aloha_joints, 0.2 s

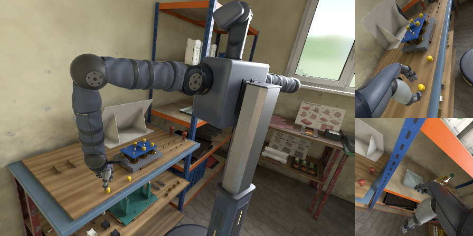R joints 100 107 -91 129 -100 63 -158, 391 -431 381, 0 0 -100, 100 5 0, 96, tips 15 -12 123, 21 106 124, 4 106 125, -13 107 122, -28 104 102. L joints 1 95 -78 103 62 23 -1, 222 469 60, 0 0 -100, -86 51 0, 34, tips 15 -22 124, 24 -71 125, 6 -71 125, -10 -40 66, -21 -39 60. Torso joints 866. Base. Camera -451 680 632, 72 -61 -33, -61 -79 12
[0.015, 1.666, -1.369, 1.794, 1.084, 0.397, -0.015, 0.35, 0.015, -0.022, 0.124, 0.024, -0.071, 0.125, 0.006, -0.071, 0.125, -0.010, -0.040, 0.066, -0.021, -0.039, 0.060, 1.738, 1.867, -1.597, 2.246, -1.751, 1.094, -2.764, 1.00, 0.015, -0.012, 0.123, 0.021, 0.106, 0.124, 0.004, 0.106, 0.125, -0.013, 0.107, 0.122, -0.028, 0.104, 0.102, 0.866, 0.000, 0.000, 0.000]

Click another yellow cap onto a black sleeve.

[0.008, 1.607, -1.371, 1.733, 1.070, 0.403, -0.013, 0.29, 0.015, -0.027, 0.123, 0.024, -0.070, 0.125, 0.006, -0.069, 0.125, -0.010, -0.040, 0.065, -0.021, -0.039, 0.060, 1.737, 1.867, -1.597, 2.246, -1.751, 1.094, -2.763, 1.00, 0.015, -0.012, 0.123, 0.021, 0.106, 0.124, 0.004, 0.106, 0.125, -0.013, 0.107, 0.122, -0.028, 0.104, 0.102, 0.866, 0.000, 0.000, 0.000]
